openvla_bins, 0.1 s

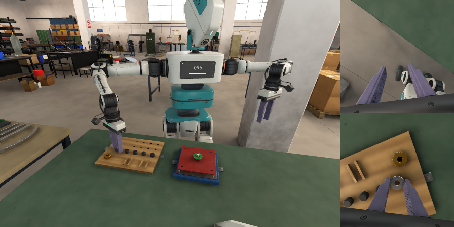R -268 177 827, 0 90 43, -74 -29 60, 33. L 505 28 881, 0 90 43, -85 22 -47, 54. Base. Camera 539, 1 -90 -43

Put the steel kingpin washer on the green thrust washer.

143 125 123 128 128 128 63 128 128 128 128 128 128 107 128 128 128
